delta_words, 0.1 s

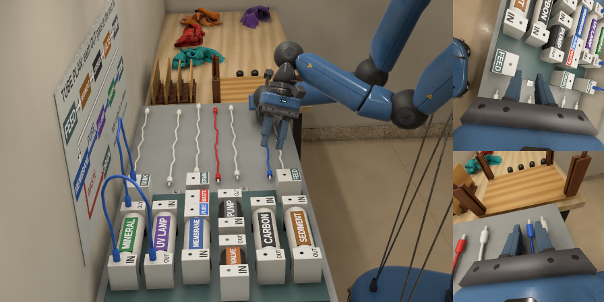R 98 823 1824, 0 50 87, 100 0 0, 29. L 95 697 1310, -21 86 -46, -95 -29 -11, 29. Base. Camera 848, -1 48 88, 100 3 0

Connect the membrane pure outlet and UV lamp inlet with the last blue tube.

R right 1 down 5 away 5 tipaway 0 L right 0 tipaway 0 B500500500
